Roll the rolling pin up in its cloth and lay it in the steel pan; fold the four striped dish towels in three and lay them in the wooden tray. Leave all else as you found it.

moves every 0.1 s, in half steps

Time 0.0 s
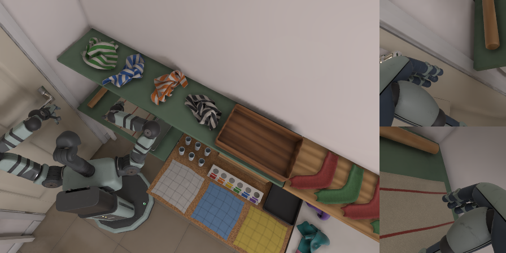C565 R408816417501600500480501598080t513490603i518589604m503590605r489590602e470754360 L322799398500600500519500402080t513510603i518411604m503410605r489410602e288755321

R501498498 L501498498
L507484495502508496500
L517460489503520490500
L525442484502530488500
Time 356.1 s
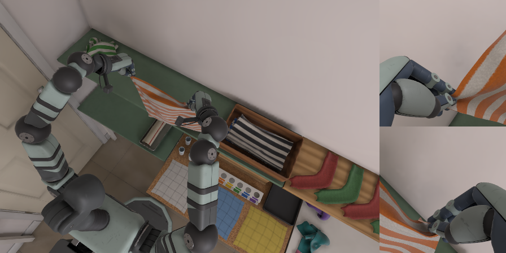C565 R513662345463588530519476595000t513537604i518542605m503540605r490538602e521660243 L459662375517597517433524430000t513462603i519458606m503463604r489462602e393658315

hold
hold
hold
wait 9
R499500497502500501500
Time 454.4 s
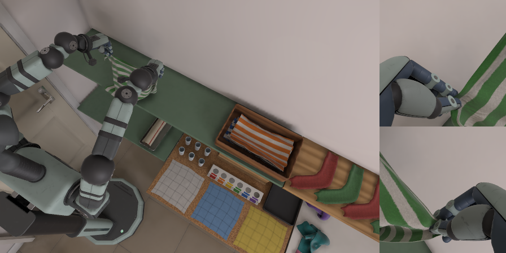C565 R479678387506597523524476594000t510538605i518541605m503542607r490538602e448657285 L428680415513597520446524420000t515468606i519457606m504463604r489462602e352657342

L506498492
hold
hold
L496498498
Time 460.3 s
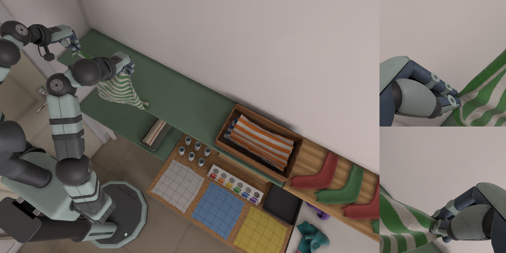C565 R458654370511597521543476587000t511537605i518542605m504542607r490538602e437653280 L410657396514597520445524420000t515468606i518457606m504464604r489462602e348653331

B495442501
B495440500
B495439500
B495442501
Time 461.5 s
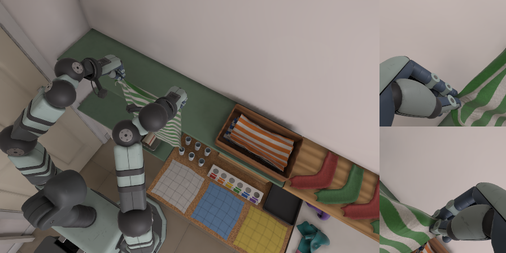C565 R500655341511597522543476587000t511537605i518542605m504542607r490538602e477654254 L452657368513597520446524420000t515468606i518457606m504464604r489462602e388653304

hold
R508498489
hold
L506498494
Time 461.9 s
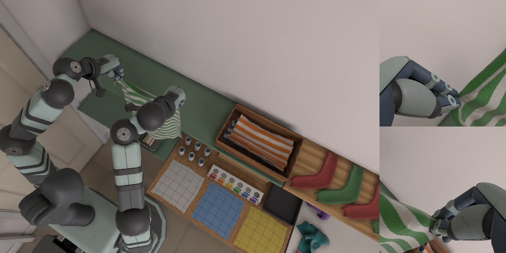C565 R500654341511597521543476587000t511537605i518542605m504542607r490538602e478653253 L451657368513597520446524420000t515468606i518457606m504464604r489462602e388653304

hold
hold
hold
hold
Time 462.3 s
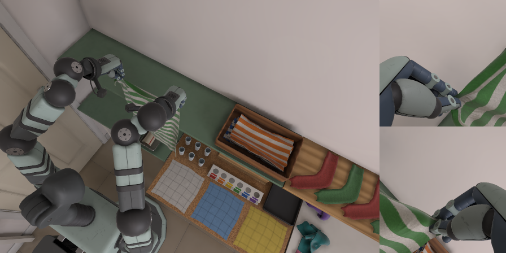C565 R500655341511597522543476587000t511537605i518542605m504542607r490538602e478653253 L452657368513597520446524420000t515468606i518457606m504464604r489462602e388653304

hold
hold
hold
hold
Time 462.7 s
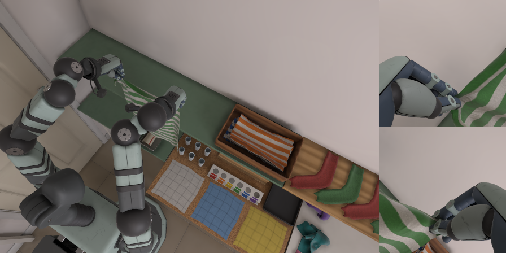C565 R500655341511597522543476587000t511537605i518542605m504542607r490538602e478653253 L452657368513597520446524420000t515468606i518457606m504464604r489462602e388653304

hold
hold
hold
hold
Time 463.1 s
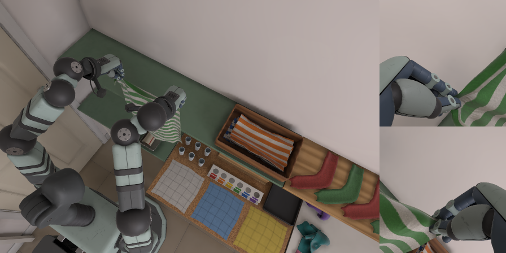C565 R500654341511597522543476587000t511537605i518542605m504542607r490538602e478653253 L452657368513597520446524420000t515468606i518457606m504464604r489462602e388653304

hold
hold
hold
hold
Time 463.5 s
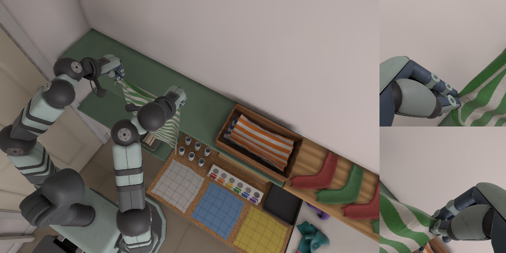C565 R500655341511597522543476587000t511537605i518542605m504542607r490538602e478653253 L452657368513597520446524420000t515468606i518457606m504464604r489462602e388653304

hold
hold
hold
hold
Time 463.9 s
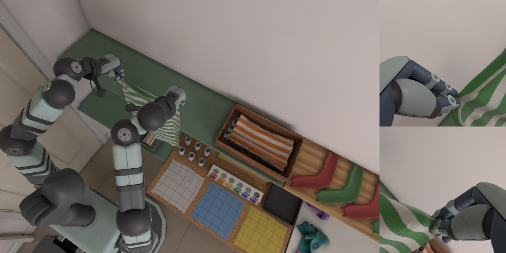C565 R500655341511597522543476587000t511537605i518542605m504542607r490538602e478653253 L452657368513597520446524420000t515468606i518457606m504464604r489462602e388653304

hold
hold
hold
hold
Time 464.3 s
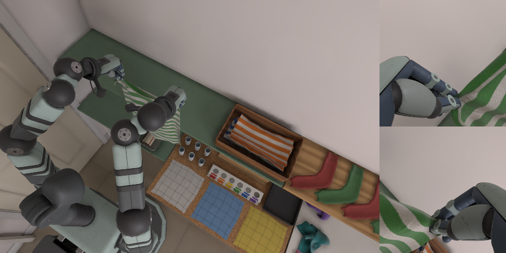C565 R500655341511597522543476587000t511537605i518542605m504542607r490538602e478653253 L452657368513597520446524420000t515468606i518457606m504464604r489462602e388653304

hold
hold
hold
hold
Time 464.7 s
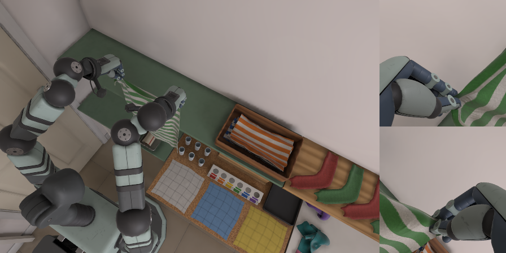C565 R500655341511597522543476587000t511537605i518542605m504542607r490538602e478653253 L452657368513597520446524420000t515468606i518457606m504464604r489462602e388653304

hold
hold
hold
hold
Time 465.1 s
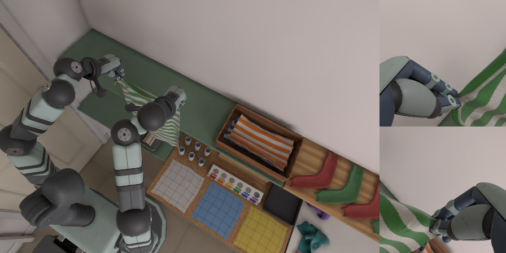C565 R500655341511597522543476587000t511537605i518542605m504542607r490538602e478653253 L452657368513597520446524420000t515468606i518457606m504464604r489462602e388653304

hold
hold
hold
hold
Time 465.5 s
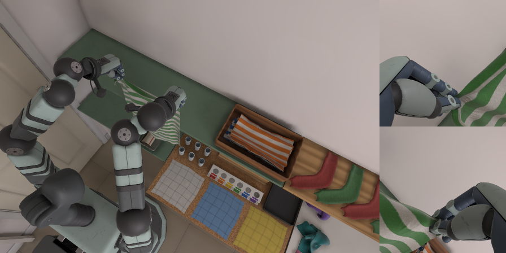C565 R500655341511597522543476587000t511537605i518542605m504542607r490538602e478653253 L452657368513597520446524420000t515468606i518457606m504464604r489462602e388653304

B500498500
B501492500
B501480500
B502467501
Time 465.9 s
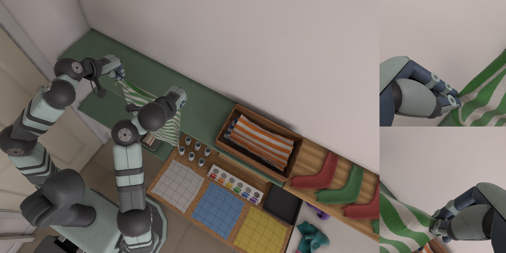C565 R500654341511597521542476587000t511537605i518542605m504542607r490538602e481653252 L452657368514597520446524420000t515468606i518457606m504464604r489462602e391653302

B503456501
B504448501
B504443500
B504441501
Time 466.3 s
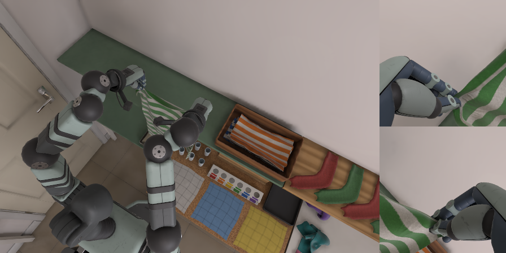C565 R523654330510597522542476587000t511537605i518542605m504542607r490538602e501653242 L475657357513597520446524420000t515468606i518457606m504464604r489462602e411653293

B504443501
B504447501
B503454501
B503462501
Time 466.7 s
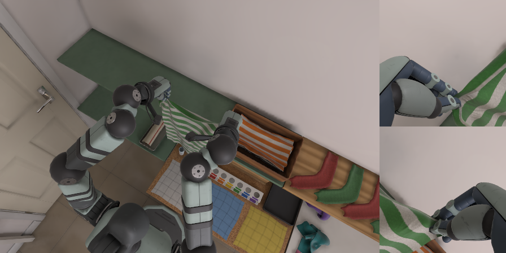C565 R543655321510597522542476587000t511537605i518542605m504542607r490538602e520653233 L494657348513597520446524419000t515468606i518457606m504464604r489462602e431653283

B502473501
B501486500
B500493500
B501489500
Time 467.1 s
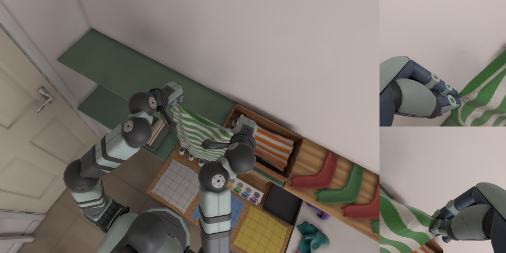C565 R551655318510597522542476587000t511537605i518542605m504542607r490538602e527653230 L502657344513597520446524419000t515468606i518457606m504464604r489462602e437653280

B503478500
B505465499
B506454499
B507446499
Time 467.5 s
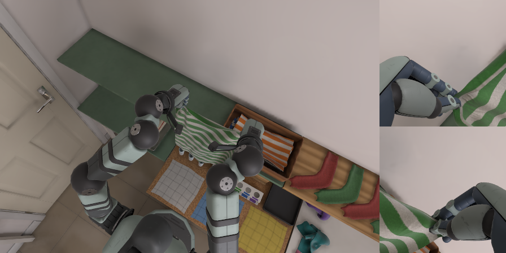C565 R560654314511597521542476587000t511537605i518542605m504542607r490538602e541653225 L511657341514597520446524419000t515468606i518457606m504464604r489462602e451653275

B507441499
B508440499
B508441500
B507445500
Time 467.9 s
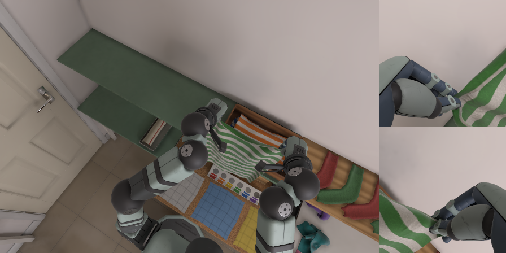C565 R584655304510597522542476587000t511537605i518542605m504542607r490538602e564653216 L536657331513597520446524420000t515468606i518457606m504464604r489462602e474653266

B506449499
B505456499
B504466499
B503478500
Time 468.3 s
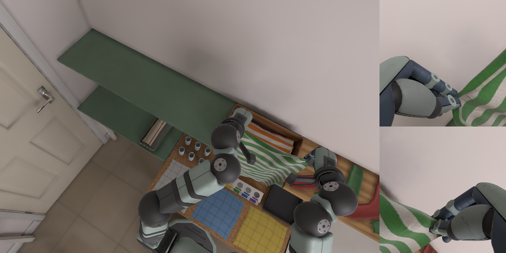C565 R605655296510597522543476587000t511537605i518542605m504542607r490538602e581653208 L556657322513597520446524420000t515468606i518457606m504464604r489462602e492653259

B502490500
hold
hold
hold
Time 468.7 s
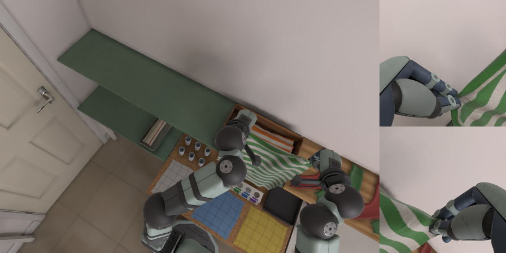C565 R606655295511597522542476587000t511537605i518542605m504542607r490538602e583653208 L558657322513597520446524420000t515468606i518457606m504464604r489462602e493653258

hold
hold
hold
hold
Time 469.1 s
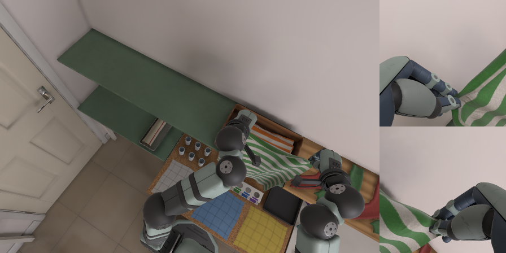C565 R606654295511597522543476587000t511537605i518542605m504542607r490538602e584653207 L558657322513597520446524420000t515468606i518457606m504464604r489462602e494653258

hold
hold
hold
hold
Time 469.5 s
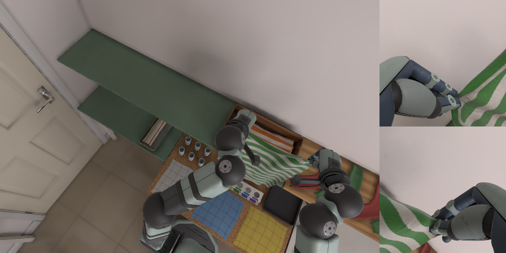C565 R605654296511597521542476587000t511537605i518542605m504542607r490538602e584653207 L557657322513597520446524420000t515468606i518457606m504464604r489462602e494653258

hold
hold
hold
hold
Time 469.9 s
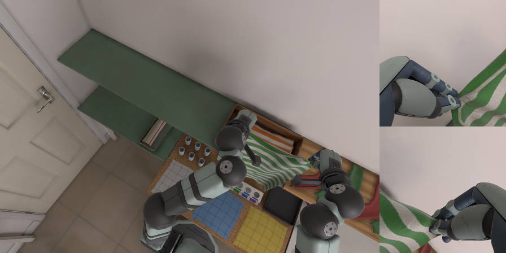C565 R606655295511597522542476587000t511537605i518542605m504542607r490538602e584653208 L558657322513597520446524420000t515468606i518457606m504464604r489462602e494653258

hold
hold
hold
hold
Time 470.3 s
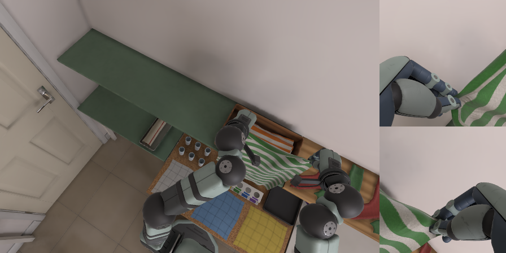C565 R606654296511597522542476587000t511537605i518542605m504542607r490538602e584653208 L557657322513597520446524420000t515468606i518457606m504464604r489462602e494653258

hold
hold
hold
hold
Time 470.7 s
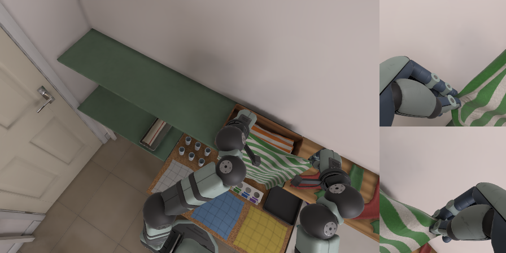C565 R606655296511597522542476587000t511537605i518542605m504542607r490538602e584653208 L557657322513597520446524420000t515468606i518457606m504464604r489462602e494653258

hold
hold
hold
hold
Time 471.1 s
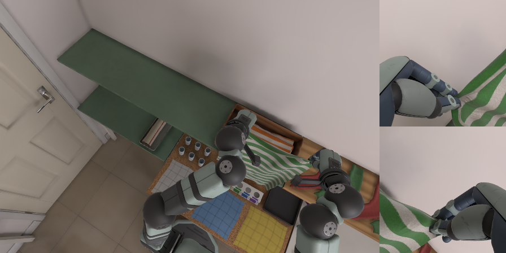C565 R606655296511597522542476587000t511537605i518542605m504542607r490538602e584653208 L557657322513597520446524420000t515468606i518457606m504464604r489462602e494653258

hold
hold
hold
hold
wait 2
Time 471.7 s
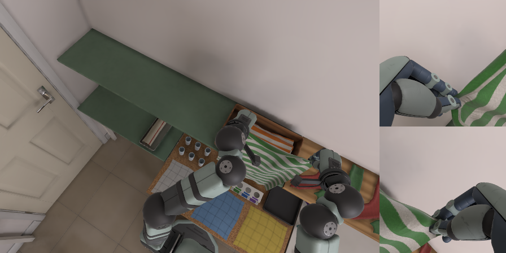C565 R606654296511597522542476587000t511537605i518542605m504542607r490538602e584653208 L557657322513597520446524420000t515468606i518457606m504464604r489462602e494653258

hold
hold
hold
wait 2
R501486494509500496500e510500499 L501486494507502495500
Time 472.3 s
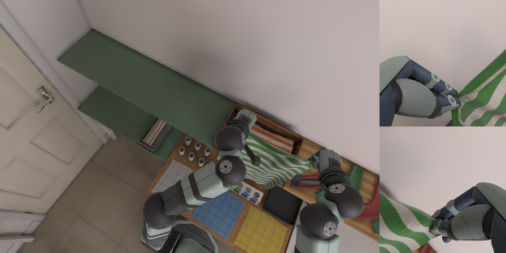C565 R606654296511597522542475587000t511537605i518542605m504542607r490538602e584653208 L557657322513597520446524420000t515468605i518457606m504464604r489462602e494653258

R502472492515500492500e519498490 L502472492515506490500e475502514
R502464488521500491500e522498485 L499464490518508487500e466504520
R499464488521500491500e523498483 L498464492519506485500e465504518
R501466489519500490500e525500484 L499466490519506485500e467506514
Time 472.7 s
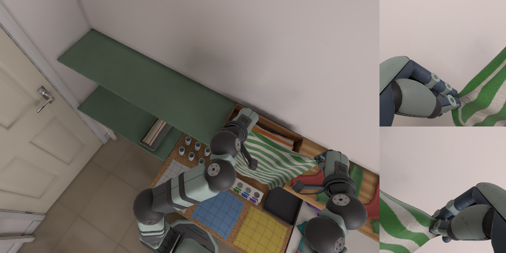C565 R606648295516593534540462583000t511537605i518541605m504541607r490538602e588653204 L558650322523593530445538426000t515468605i518457606m504464604r489462602e487654260

R502466492519500490500e525498484 L500466491517508486500e469504515
R502466492521502491500e525500484 L501466494517508486500e470506513
R502466492521502491500e525500484 L501466494517506486500e473506513
R502466492518500492500e517500489 L499466493516504488500e479506509
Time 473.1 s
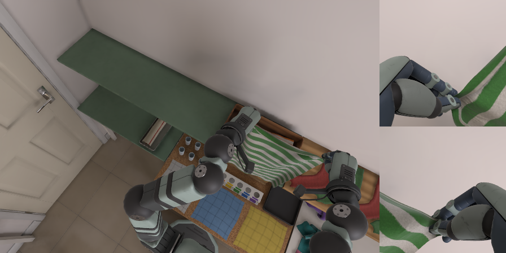C565 R607640294524584548537446576000t511537605i518541605m504541607r490538602e593653200 L559642321535584541446554435000t515467605i518456606m504464604r489462602e481655263

R499466493515500492500e510500494 L498466495515502490500e488502505
R498466495514500491500 L500466496513500489500e494502503
R499466497513500493500 L500466496512500491500e496502503
R499464497514500494500 L499466497512500491500e498502504
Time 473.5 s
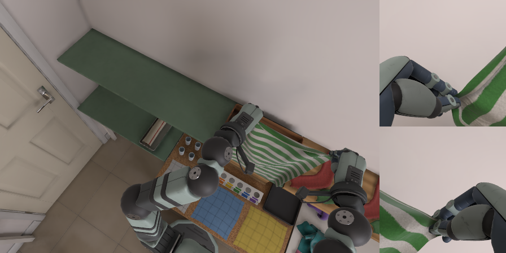C565 R607633294528578556534437570000t511537605i518541605m504541606r490538602e594653199 L559635321541578548450563440000t515467605i518456606m504464604r489462602e479655263

R499466497514500494500 L499466497512500491500
R498466495515500492500i497481490e506502501 L499466497512500491500
R498466495514500494500e508502502 L497464496512500491500e501504512
R500466496514500494500 L497464496512500491500e502506517
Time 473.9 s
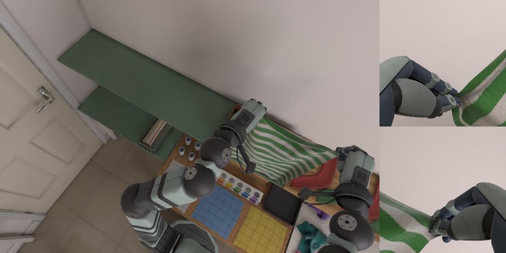C565 R607625294531570564531429563000t511537605i518541605m504541606r490538602e595653199 L559627321546570555455571446000t515467605i518456606m504464604r489462602e479656264

R501466498513500493500 L498468499512500491500e504504518
R503470506511500492500 L503472506511500492500
R509474514510500494500 L509474514508500493500
R513478518509500496500 L513476518507500495500
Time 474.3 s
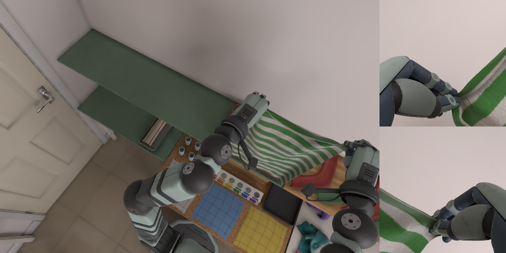C565 R608620296534564569528423558000t511537605i518541605m504541606r490538602e594653200 L560622323549564559459577451000t515467605i518456606m504464604r489462602e480656266

R515478519508500498500 L514480521507500495500
R514482521506500497500 L514484521506500494500
R513488523506500497500 L513486523505500496500
R512494525505500498500 L512492525504500497500
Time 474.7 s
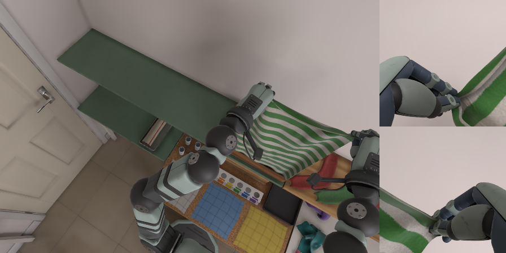C565 R612616302535560572526420554000t511537605i518541605m504541606r490538602e593654204 L563618329552560561462580454000t515467605i518456606m504464604r489462602e484656268

R514496525505500498500 L514498525504500497500
R517498527 L515500526504500497500
R517500527504500497500 L517500527504500497500
R515504526 L518504526
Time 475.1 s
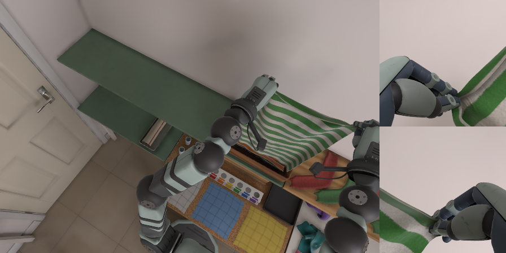C565 R615616309536558574525418552000t511537605i518541605m504541606r490538602e593655210 L567618335553557563463582456000t515467605i518456606m504464604r489462602e488657270

R516508525 L516508525
R515512524 L515510524
R513512523 L513512523
R511516517499500502500 L510518519
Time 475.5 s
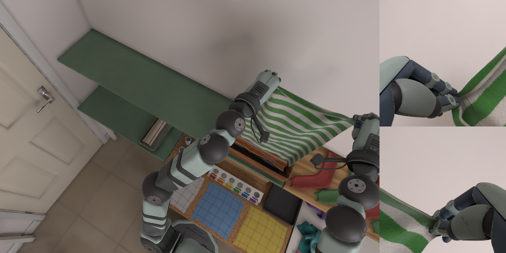C565 R619619314536558574525418552000t511537605i518541605m504541606r490538602e594657214 L570621341553557563463582456000t515467605i518456606m504464604r489462602e491659273

R509522514 L507522513497500501500
R505526507497500501500 L505528507496500503500
R504528502495500502500 L502526501496500503500
R501518498 L501516498
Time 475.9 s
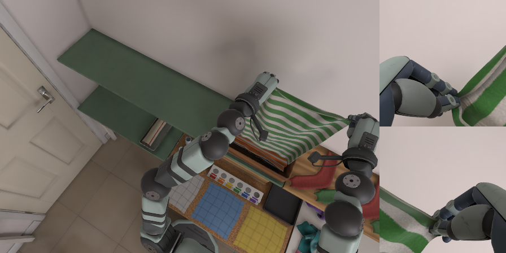C565 R620624317535560572526420554000t511537605i518541605m504541606r490538602e597657214 L571627343552560561462580454000t515467605i518456606m504464604r489462602e489660276

L499506497499500502500
hold
hold
hold
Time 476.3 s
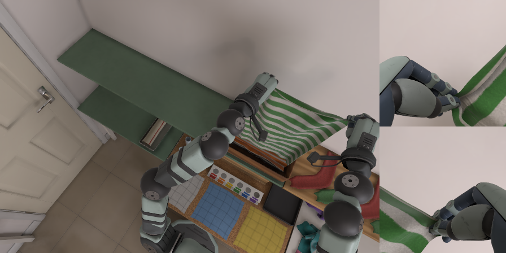C565 R620625317535560572526420554000t511537605i518541605m504541606r490538602e597657214 L571627343551560561461580454000t515467605i518456606m504464604r489462602e489660276

hold
R502500496
L500500496
R501500498
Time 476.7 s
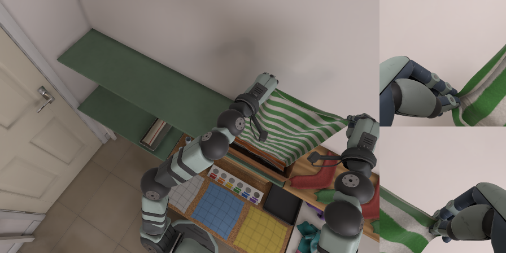C565 R620625317535560572526420555000t511537605i518541605m504541606r490538602e598657214 L571627343551560561461580454000t515467605i518456606m504464604r489462602e489660276

R499500497
L499498497
hold
hold
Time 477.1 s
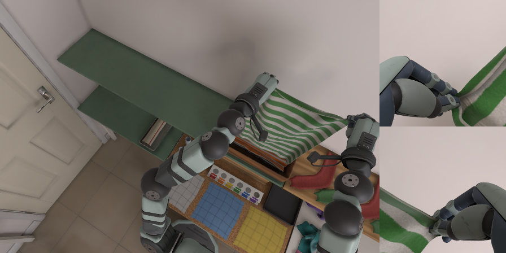C565 R620625317535560572526420555000t511537605i518541605m504541606r490538602e598657214 L571627343551560561461580454000t515467605i518456606m504464604r489462602e489660276

hold
hold
hold
hold
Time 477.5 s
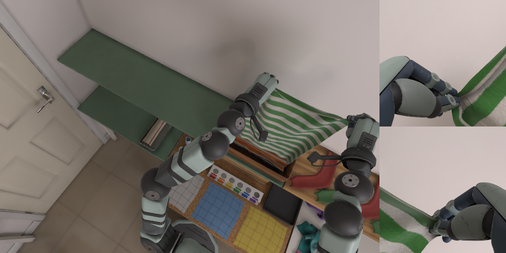C565 R620625317535560572526420554000t511537605i518541605m504541606r490538602e598657214 L571627343551560561461580454000t515467605i518456606m504464604r489462602e490660276

hold
hold
hold
hold
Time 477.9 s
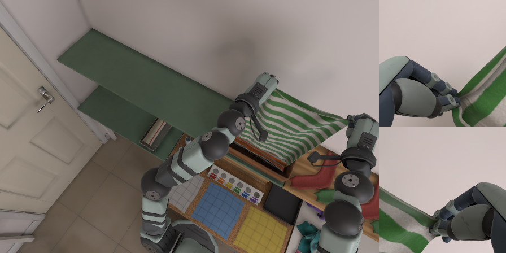C565 R620625317535560572526420554000t511537605i518541605m504541606r490538602e598657214 L571627343551560561461580454000t515467605i518456606m504464604r489462602e490660276

hold
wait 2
R499510488499500502500 L500510491499500502500
R500524484496500503500 L502522488496500503500
R501530485496500503500 L500530487496500503500
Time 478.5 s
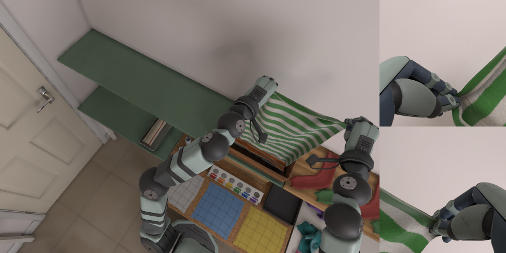C565 R620627316534562571527421556000t511537605i518541605m504541606r490538602e600657211 L572630343551562560460579453000t515467605i518456606m504464604r489462602e488660276

R502530492495500502500 L500530491496500503500
R503528504495500502500 L504528502495500504500
R504524514496500503500e514510517 L506524514
R509522521 L511522522
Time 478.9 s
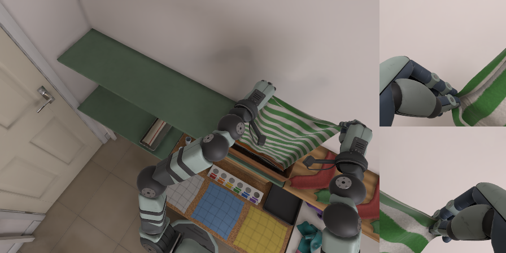C565 R621634317533565569528424558000t511537605i518541605m504541606r490538602e603658211 L573636344549564559459577451000t515467605i518456606m504464604r489462602e487661278

R515520522 L512520525499500502500
R515518522497500501500 L514516521499500502500e519512519
R515514519 L513516518
R512514520 L512516520499500502500
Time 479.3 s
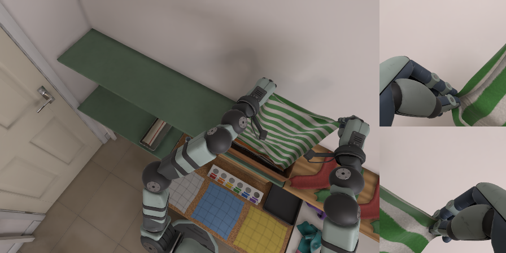C565 R624638322533566568529425559000t511537605i518541605m504541606r490538602e605660215 L576641349549565558458576450000t515467605i518456606m504464604r489462602e489663282

R511516522 L511516522
R513516523500500500500 L513516523
R515518524497500501500 L515518524498500499500
R513518523 L515518524497500501500
